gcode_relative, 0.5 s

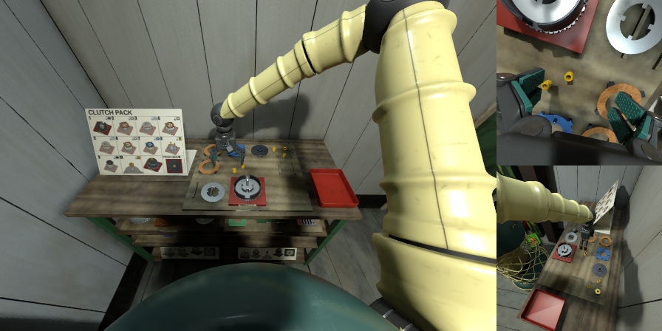R 690 30 871, -1 -1 -100, 8 100 -1, 112. Base. Head -5 45. Camera 131 -8 1395, 71 -7 -71, -9 -100 0

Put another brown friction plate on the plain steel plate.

G91 G1 X96.3 Y53.0 Z-8.4 A-0.2 B0.0 C-0.5 S112.0
